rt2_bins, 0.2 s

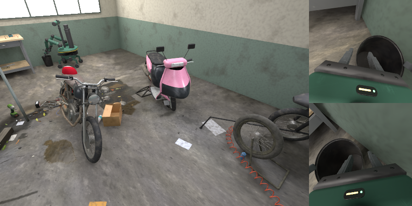R 623 -179 310, 58 6 -81, 1 -100 -6, 55. L 621 48 312, 59 -5 -81, 1 -100 7, 54. Base. Camera -1902 4855 1786, -10 -82 -56, -99 11 1

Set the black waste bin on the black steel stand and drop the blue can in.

0 131 129 119 128 126 128 151 131 128 118 128 128 130 152 128 128 128
